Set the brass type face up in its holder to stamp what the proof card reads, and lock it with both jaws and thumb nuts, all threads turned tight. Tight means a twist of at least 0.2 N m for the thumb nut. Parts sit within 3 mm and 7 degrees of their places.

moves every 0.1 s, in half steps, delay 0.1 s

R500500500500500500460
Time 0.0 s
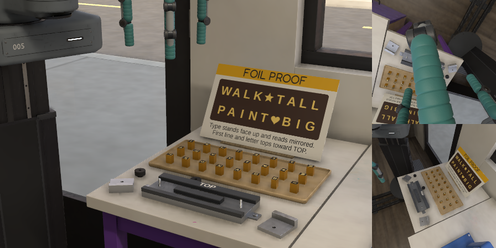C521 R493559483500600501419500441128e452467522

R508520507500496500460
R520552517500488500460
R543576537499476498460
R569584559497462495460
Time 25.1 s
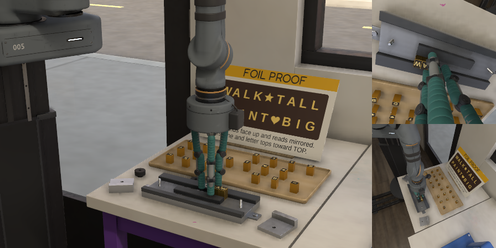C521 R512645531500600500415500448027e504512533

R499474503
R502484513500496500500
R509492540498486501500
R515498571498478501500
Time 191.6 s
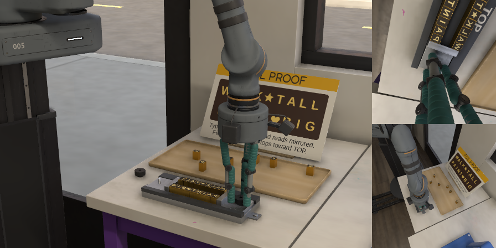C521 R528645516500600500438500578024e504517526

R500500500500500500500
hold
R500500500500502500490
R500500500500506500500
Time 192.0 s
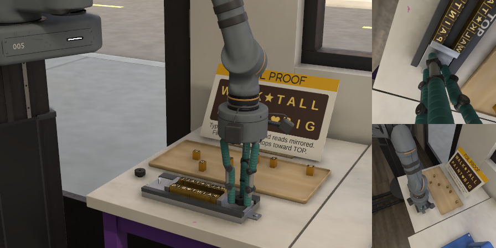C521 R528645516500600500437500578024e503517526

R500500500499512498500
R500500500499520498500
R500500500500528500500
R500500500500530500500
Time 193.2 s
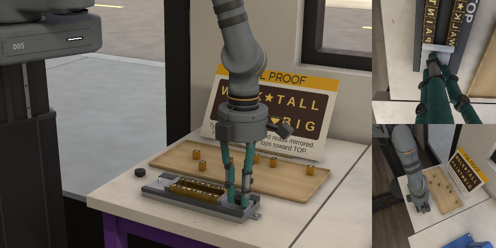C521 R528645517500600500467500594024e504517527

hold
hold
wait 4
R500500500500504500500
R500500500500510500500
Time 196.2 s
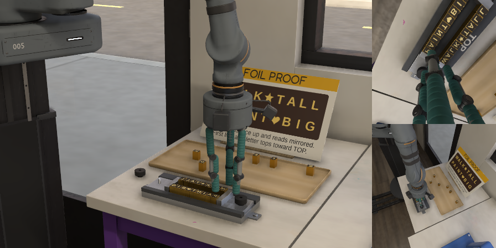C521 R519640524500600500423500563035e502509530

R452500537501406502500
R455500536501414502500
R454502538501414502500
R448502544498406501500
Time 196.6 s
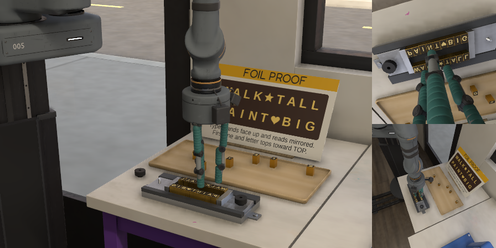C521 R509640532501600500400501496035e502507533

R446502544498400501500
R448500544501400502500e491502536
R448500544501400502500
R447500542501400502500
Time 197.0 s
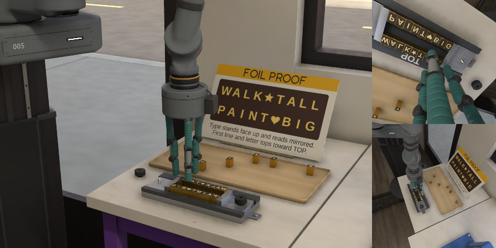C521 R498640541500600499429500429035e501507541

R448502544501400502500
R451502544500400500500
R451500544500400500500e484508562
R448500544501400502500e456500560
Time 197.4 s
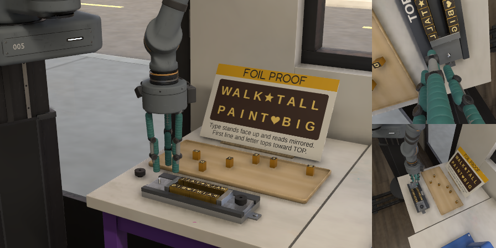C521 R486640551501600500499500400035e500509553

R447500542501402502500e435496554
R449500541500406500500
R458506536501420502500e443500542
R471514528501442502500
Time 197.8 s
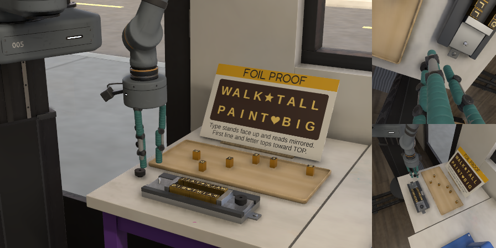C521 R475640559501600500568499426035e489509567

R480516514501464502500
R492516506
R500512504
R500506500500500500500
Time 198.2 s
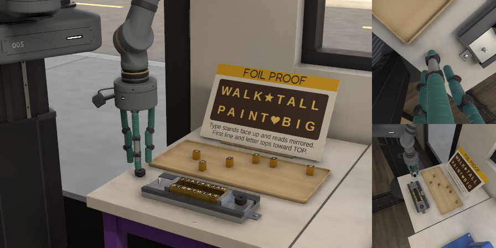C521 R471643563500600500587500450035e484512572

hold
hold
hold
R502510499
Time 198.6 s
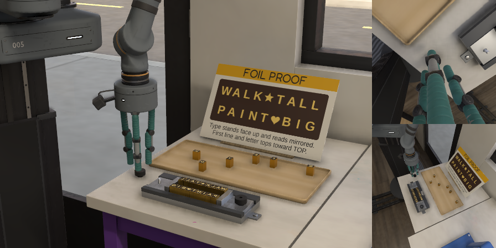C521 R470644563500600500587500450035e484513572

R501522497500502500500
R501526497
R502524499502502499500
R500514500
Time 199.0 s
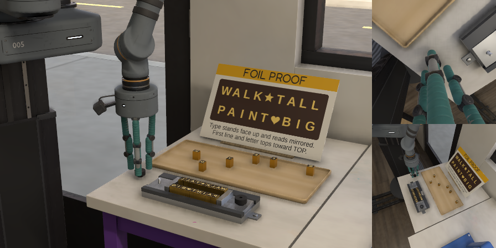C521 R471648563500600500586500449035e485517572

R500504500500500500500
hold
R501500502500500500485
hold
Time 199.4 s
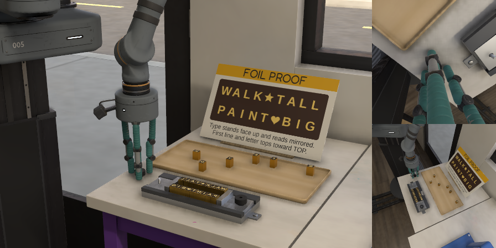C521 R471650563500600500586500449035e485519571

hold
hold
hold
hold
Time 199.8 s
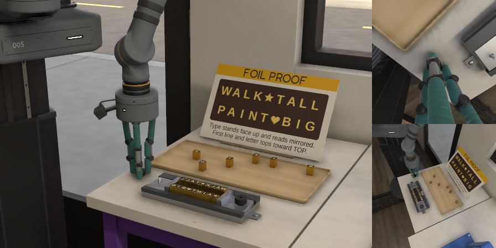C521 R471650563500600500586500449025e485519571

R500502500500500500493
R500502500500500500504
hold
hold
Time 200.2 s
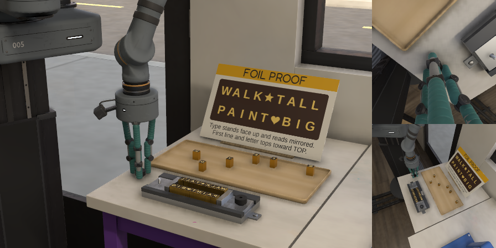C521 R471650563500600500586500449025e485519571

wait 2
R500484500
R499464498
R499452498
R501450497500494500500e477442480
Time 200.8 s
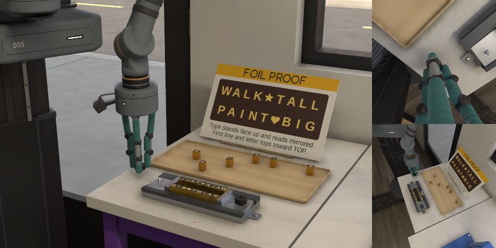C521 R471645563500600500586500449025e484515571

R505466493500478500500e480460474
R510488484498456501500
R517498471498428501500
R524500463500406500500
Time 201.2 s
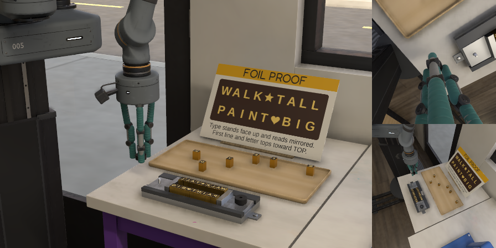C521 R472639560500600500596500472025e482507566

R524500459499394498500
R523500457497388499500
R526500458497386499500
R527500460497388499500
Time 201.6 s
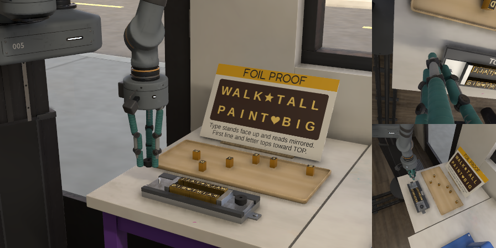C521 R478639552499600501586500551025e486506555

R525500461499394498500
R523500464499404498500
R516502474499430498500
R511504486497458499500
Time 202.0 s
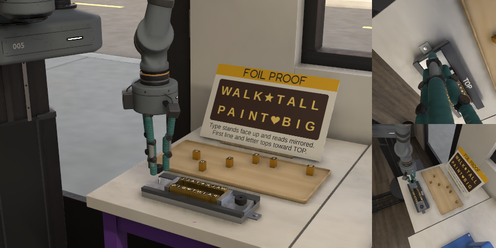C521 R483639543499600501527500596025e488506544

R506506495497480499500
R502506499
hold
hold
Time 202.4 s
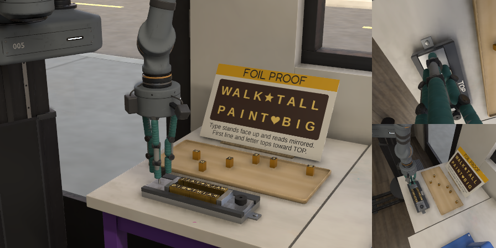C521 R484640542500600499514501599025e488507543

hold
R498502501
R497508499
R499510498502500499500
R501510497
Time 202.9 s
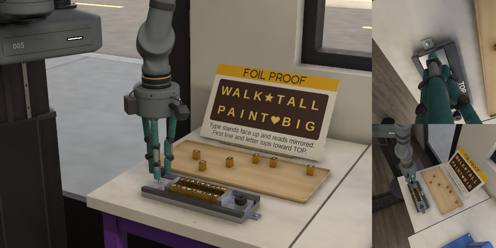C521 R484641542500600499514501599025e488508543

R500510500
R500510500
R500508500
R500504500
